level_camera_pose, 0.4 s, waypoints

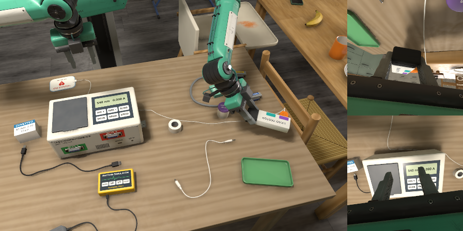R -277 548 643, -2 99 12, 95 -1 31, 50. L 264 724 572, 64 73 -24, 34 1 94, 48. Base. Camera 817, 0 79 62, 100 1 0
R431637411498599512595499531050 L566681393564573476534501594048 B500500500

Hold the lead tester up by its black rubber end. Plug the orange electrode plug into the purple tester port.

L571685390569572494508500600038
